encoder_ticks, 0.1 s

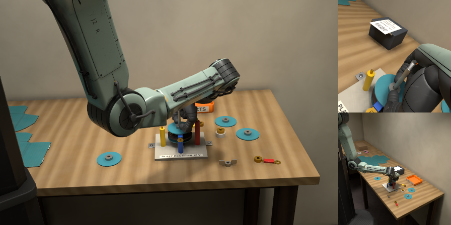R joints -10 5 87 42 -89 -67, 439 215 914, -22 10 -97, 16 98 6, 7, tips 23 37 128, 24 74 129, 8 52 81, -14 49 73. Torso joints 840. Base. Camera -134 -673 1528, 46 76 -47, 84 -54 -5
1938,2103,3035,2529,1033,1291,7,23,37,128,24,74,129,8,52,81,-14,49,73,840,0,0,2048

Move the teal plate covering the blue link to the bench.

1938,2101,3047,2529,1026,1298,0,25,60,116,28,53,118,8,52,77,-14,50,70,840,0,0,2048
